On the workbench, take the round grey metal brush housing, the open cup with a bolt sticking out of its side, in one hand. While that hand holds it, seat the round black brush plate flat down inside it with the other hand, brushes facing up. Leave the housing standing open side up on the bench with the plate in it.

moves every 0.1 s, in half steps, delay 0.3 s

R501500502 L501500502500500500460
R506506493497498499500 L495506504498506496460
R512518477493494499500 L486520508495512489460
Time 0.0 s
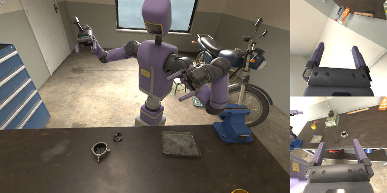C538 R436561408528525407404516475068e437595480 L527561343413530460550542424068e588599369

R520538452490490498500 L473540514491524480460
R528558429487488495500 L460558519485538471472
R533570416486488493500 L454568520483544466500
R536574412489490494500 L452572521483546462500
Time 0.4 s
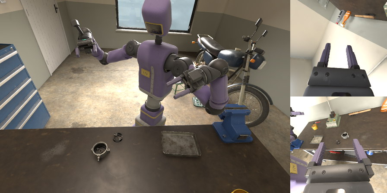C538 R439567400534519408406516469068e439600476 L522568345412538470543532416017e588599370

R533574411494494496500 L452574525483548462500
R531574412497496497500 L452572525482548464500
R531578412499498503500 L455574522482548464500e476456465
R533580411503500507500 L459574520483546462500e440496457
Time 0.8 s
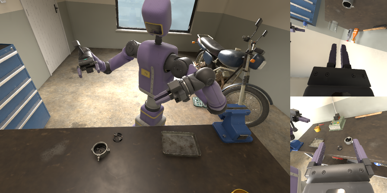C538 R446584380541511410410518461068e445612465 L511584349420560495516512402010e589594367

R531578410505502511500 L459572520481548462500
R529578411506504515500 L456572519481548462500
R530582413510506518500 L454570520481548462500
R530582413511504521500 L456568519481548462500
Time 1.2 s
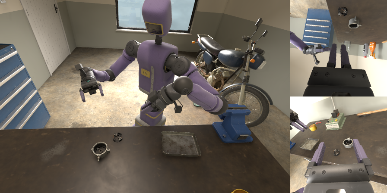C538 R452599362541514410409514461068e451617452 L502599352438578509485500401010e578591359

R525580428511504521500 L458570518482546464500
R519574448510504518500 L460572518483542466500
R511556471507502510500 L469566514485534471500
R504534489 L478558510489524481500
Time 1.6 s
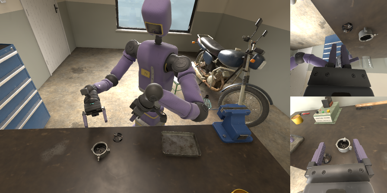C538 R459618342536526410407504464068e457617438 L492616356469594515450497414010e557595355

R503518501 L490542507494512492500
R502506504 L498524505
R500500504501500502500 L502510504500500500500
R499498503 L501502502
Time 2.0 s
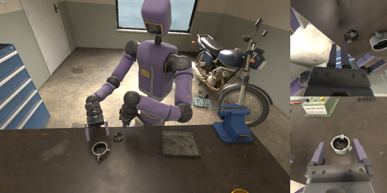C538 R460627338534530411407501464068e460617434 L487629357487598512433500425010e547598356

hold
hold
hold
hold
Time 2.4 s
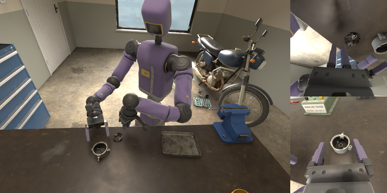C538 R460627338534531411407500464068e460616434 L486630357487598512433500425010e547598356

R502496505
R503496507 L502498505
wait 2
R502496504
hold
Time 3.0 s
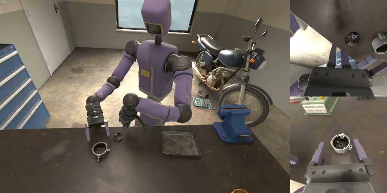C538 R460627338534531411407500464068e460617435 L487630358487598512433500425010e547599356

R502498504
R503510497
R503526488
R506532478498502501500
R511534471
R512522477
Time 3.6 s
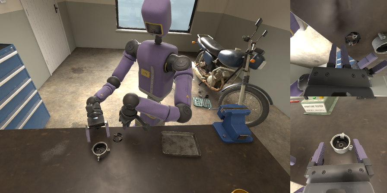C538 R460631336534531411406500465068e461616433 L487630358487598512433500425010e547599356

R509510490
R502500499
hold
hold
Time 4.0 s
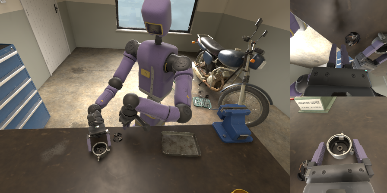C538 R462636331533530411406499465068e465614427 L487630358487598512433500425010e547599356

R502498504500500500460
R502498504500500500460
R502496505500500500460
hold
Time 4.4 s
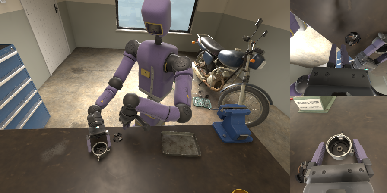C538 R462636331533531411406500465068e465614426 L487630358487598512433500425010e547599356

R501496506500500500490
R501496506500500500490
R502496505500500500490
R502496504
hold
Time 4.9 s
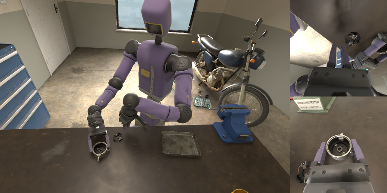C538 R462636331533531411406500465059e465614426 L487630358487598512433500425010e547599356

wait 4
R501496506
hold
R501494506
hold
hold
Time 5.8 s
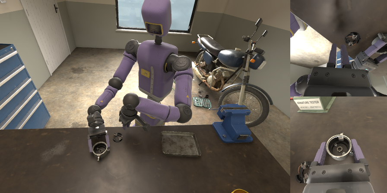C538 R462635331533531411406500465059e465614426 L487630358487598512433500425010e547599356

R502482505
R501466506
R499452512e490500507
R494446522
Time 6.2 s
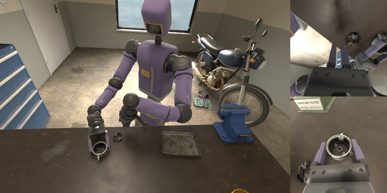C538 R462633331533531411406500465059e464614427 L487630358487598512433500425010e547599356

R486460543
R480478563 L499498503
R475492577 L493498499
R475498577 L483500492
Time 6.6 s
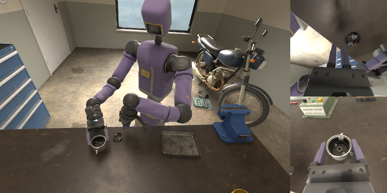C538 R460624337533531411406500465059e460615432 L487630358487598512433500425010e547599356

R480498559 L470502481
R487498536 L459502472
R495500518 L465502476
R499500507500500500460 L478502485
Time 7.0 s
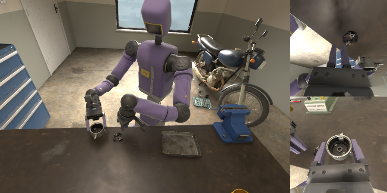C538 R455624350533531411406500465059e456619446 L483631355487598512433500425010e543598356

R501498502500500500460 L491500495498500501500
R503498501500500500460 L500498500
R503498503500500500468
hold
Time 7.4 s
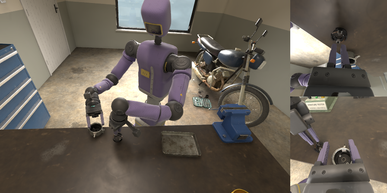C538 R454624352533531411406500465032e455620447 L477631351487598512433500425010e537596357

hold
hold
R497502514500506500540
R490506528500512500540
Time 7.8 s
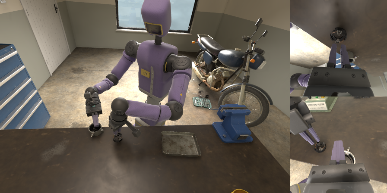C538 R454624352533531411406500465000e455620448 L477631351487598512433500425010e537596357

R480512544500518500540
R476516554500522500540
R481512546500518500540
R489508529500512500533
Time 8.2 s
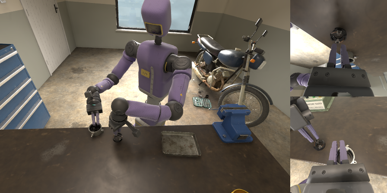C538 R451626359523531408403500475028e456622454 L477631351487598512433500425010e537596357

R495504513
R500500504500502500500
hold
R503498501
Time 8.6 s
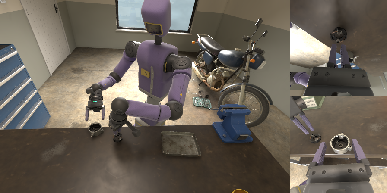C538 R448628365516531406401500483068e458623462 L477631351487598512433500425010e537596357

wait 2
R502500499
R504500498
hold
R503498501
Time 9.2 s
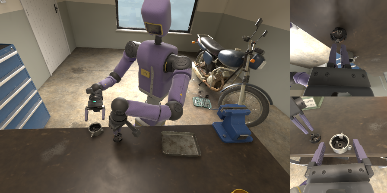C538 R448628365516531406401500483068e458623462 L477631351487598512433500425010e537596357

hold
hold
R502510495 L503510503
R504522485 L503522503
R507528475498498501500 L503530503
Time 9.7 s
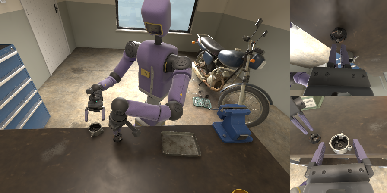C538 R448628364516531406401500483068e458623461 L477631351487598512433500425010e537596357

R507528471 L503532503
R507520477 L503526503500502500500
R505508487 L503518503
R505502496 L503512503
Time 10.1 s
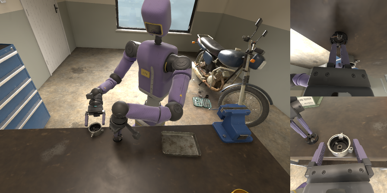C538 R449635358517530406402500482068e459624457 L477638351487598512433500426010e538599358

R503498501 L503508503
hold
R501498502 L501500502
R501498502500500500460
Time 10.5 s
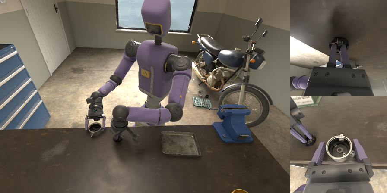C538 R450636357517530406402500482068e460624455 L478641351487598512433500426010e538600358

R501498502500500500460
R501498502500500500460
R501498502500500500490
R501498502500500500490
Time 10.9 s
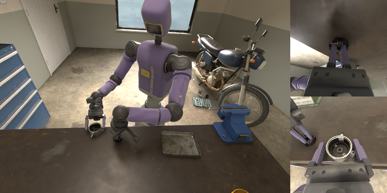C538 R449636357517530406402500482059e460624454 L478641351487598512433500426010e538600358

R503498501500500500490
hold
hold
hold
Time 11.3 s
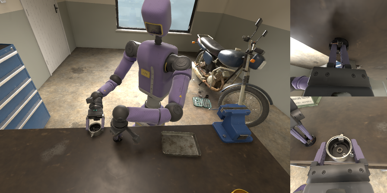C538 R449636357517531406402500482059e460624454 L478641351487598512433500426010e538600358

hold
L503500503500500500497
hold
L501500502500500500496
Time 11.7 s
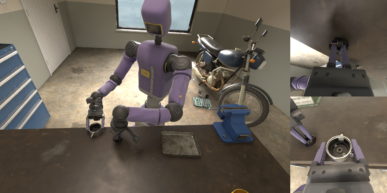C538 R450636356517531406402500482059e460624454 L477641351487598512433500426010e538600358

L501500502500500500497
hold
hold
L503500503500500500504
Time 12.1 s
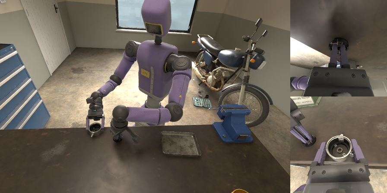C538 R450636356517530406402500482059e460624454 L477641351487599512433500426006e538600358

hold
hold
hold
hold
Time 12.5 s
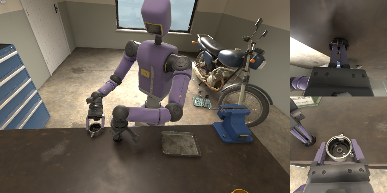C538 R450636356517531406402500482059e460624454 L478641351487599512433500426006e538600358

hold
hold
hold
R502482504 L501480502
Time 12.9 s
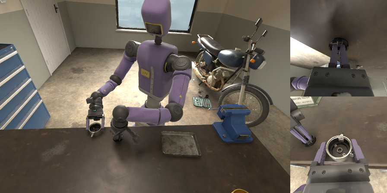C538 R450636356517531406402500482059e460624454 L478641351487599512433500426006e538600358

R502464504 L503458501
R501452502 L503436501500504500500
R503448501 L504420498500510500500
R503462503 L508420492500524500500
